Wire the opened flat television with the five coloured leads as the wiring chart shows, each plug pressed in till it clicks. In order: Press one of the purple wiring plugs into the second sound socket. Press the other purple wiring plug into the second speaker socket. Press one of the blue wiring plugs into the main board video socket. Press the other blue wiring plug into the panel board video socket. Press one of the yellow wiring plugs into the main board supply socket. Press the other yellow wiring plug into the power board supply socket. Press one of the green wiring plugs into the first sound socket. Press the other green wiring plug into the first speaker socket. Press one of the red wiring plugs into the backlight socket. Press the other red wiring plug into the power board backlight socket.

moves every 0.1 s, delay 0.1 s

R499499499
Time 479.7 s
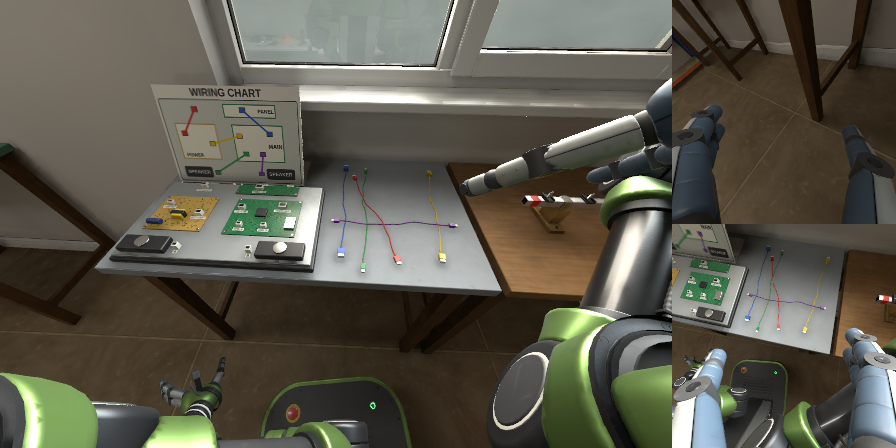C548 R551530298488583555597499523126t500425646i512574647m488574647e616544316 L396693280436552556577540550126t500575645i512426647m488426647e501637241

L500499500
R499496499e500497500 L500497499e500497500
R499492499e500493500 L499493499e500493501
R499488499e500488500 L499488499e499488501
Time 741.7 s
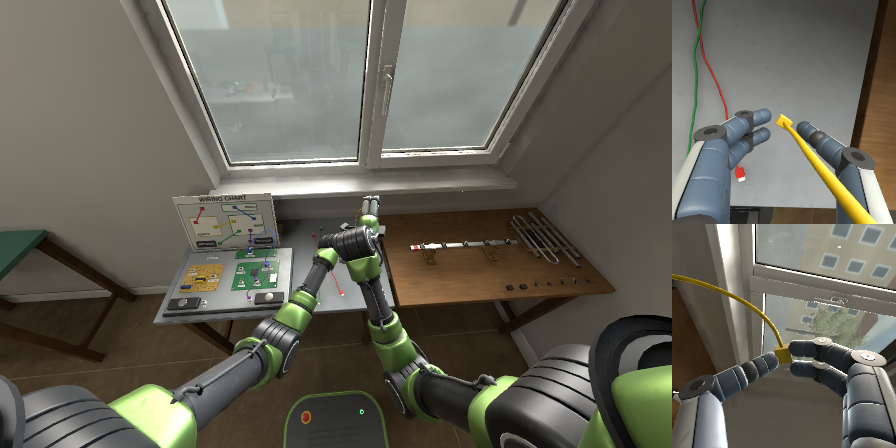C548 R531619383527500596475403507009t500486629i512513630m488513630e543653269 L517700385505595532599491513025t500521645i512480646m488479646e463642284

Lt500490497i500508498m500508498
Lt500505503i500497502m500498502
Lt500498500i500501500m500502500
Lt500507503i500496502m500496502
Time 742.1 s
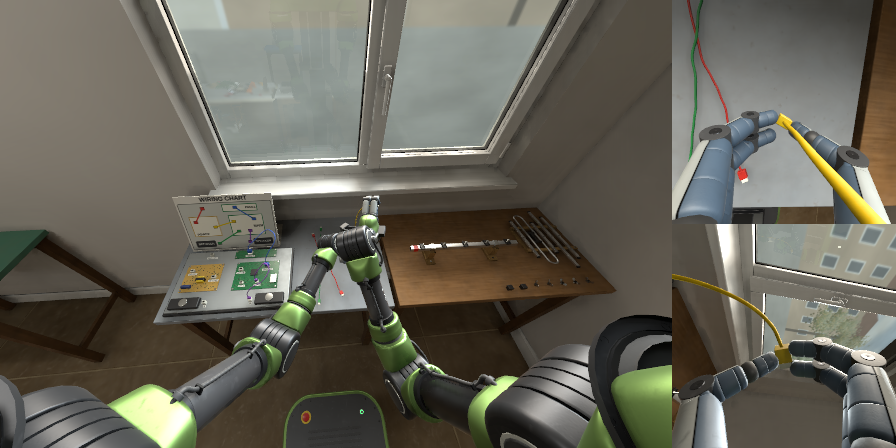C548 R531619383527500596475403507009t500486629i512513630m488513630e543653269 L517700384506594533599491509015t500515644i512484645m488484646e463642285

hold
Lt500504501
Lm500499500
hold
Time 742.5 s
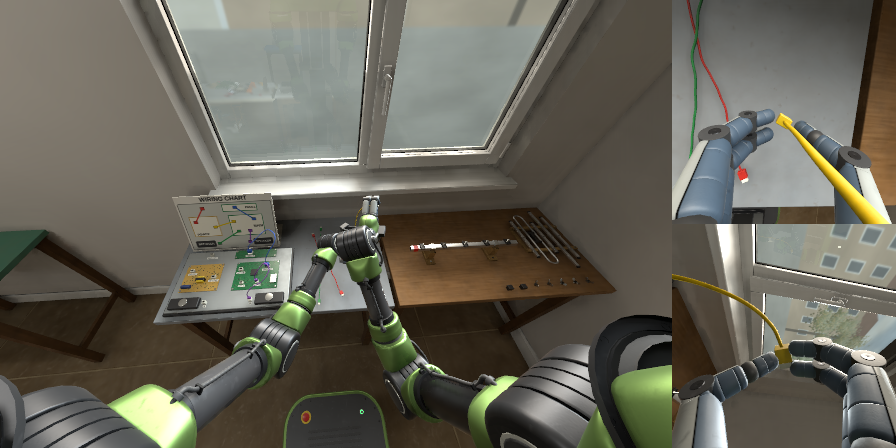C548 R531619383527500596475403507009t500486629i512513630m488513630e543653269 L517700384506594533599491509022t500520646i512481647m488481647e463642285

Lt500495500i500505500m500506500
L499499499500500501500m500505500
Lt500495500i500506500m500505500
Lt500495500i500506500m500506500
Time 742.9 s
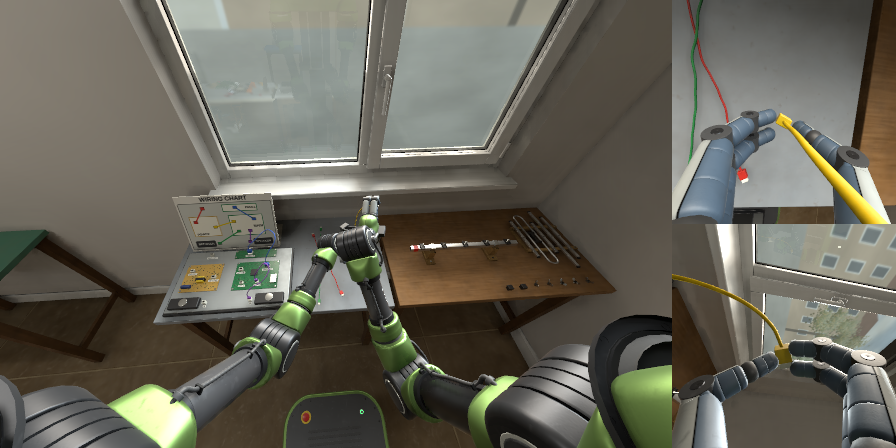C548 R531619383527500596475403507009t500486629i512513630m488513630e543653269 L516700384506594532599491509014t500516645i512485647m488485647e463642285

Lt500495500i500506500m500506500
Lt500501500i500501500m500506500
Lt500501500i500501499m500506500
Lt500497499i500504498m500501499
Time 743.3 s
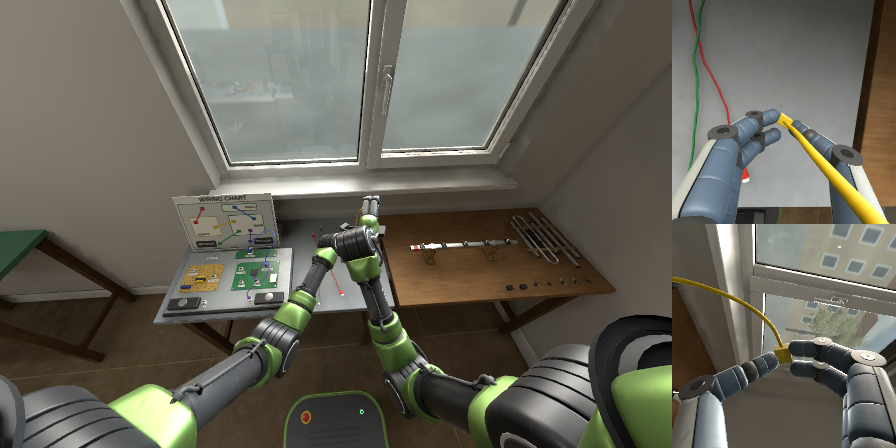C548 R531619383527500596475403507009t500486629i512513630m488513630e543653269 L516700384505594532599492509008t500514646i512487648m488491647e463642285

Lt500483493i500513495m500509495
Lt500473485i500522490m500517490
Lt500470481i500528486m500520488
Lt500474484i500531484m500514492
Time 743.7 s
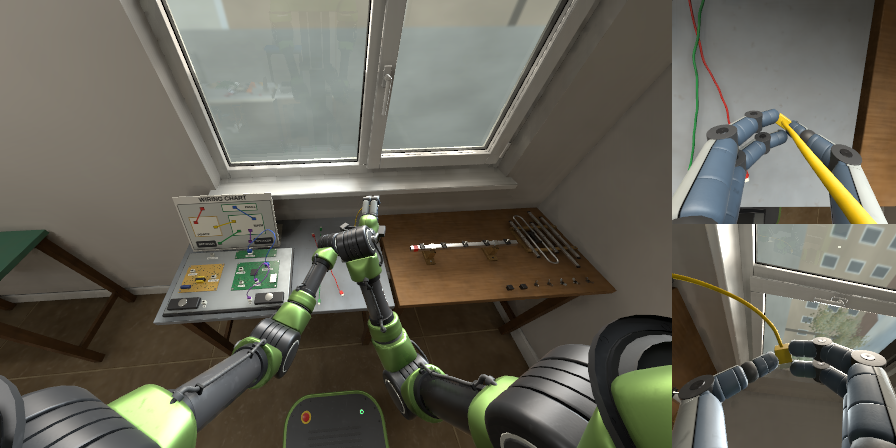C548 R531619383527500596475403507009t500486629i512513630m488513630e543653269 L516700384505594532599491509000t500509644i512486648m488500643e463642285

Lt500477487i500533483
Li500533482
hold
hold
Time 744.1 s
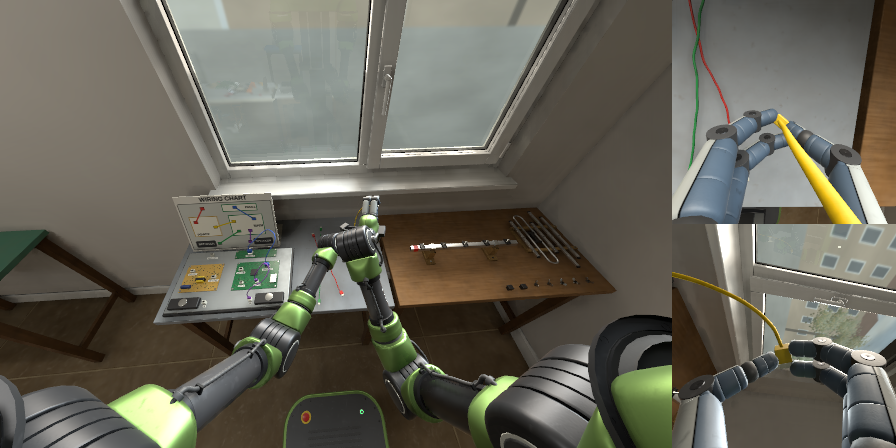C548 R531619383527500596475403507009t500486629i512513630m488513630e543653269 L516700384505594532599491509000t500507643i512485648m488503641e463642285

R504510497 L494491497500501500500
R509520497 L488483495500500501500
R517527498501499502500 L481482488500496505500
R523527501502498505500 L476486482500491510500
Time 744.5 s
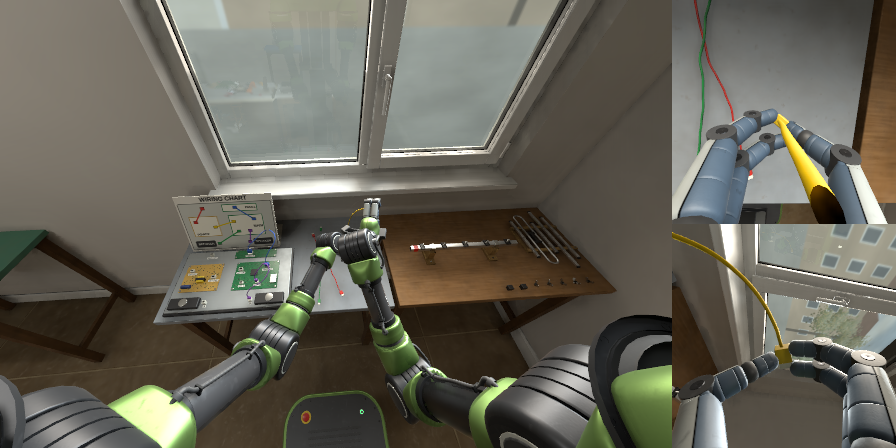C548 R533623382527500596475403507009t500486629i512513630m488513630e545654265 L514697383504595532599493510000t500507643i512485648m488503641e462643283

R526525503502498508500 L473490479501486515500
R527522504502497510500 L471489481503484517500
R526521505503496512500 L471480487506484517500
R525524503504496514500 L472469493509485516500t500478488i500534481
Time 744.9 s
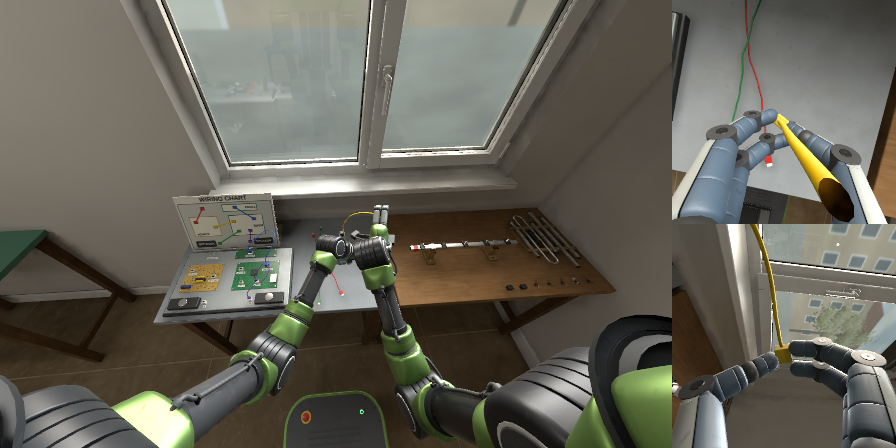C548 R541631384524500597484401504009t500486629i512513630m488513630e549656259 L505693378484593534597508524000t500507643i512485648m488503641e461647276

R522532500505497518500 L475455497510489515500
R520542496504498521500 L478446497508492513500
R516549493503499523500 L481446495505495512500
R513552492502500525500 L482452492501496511500
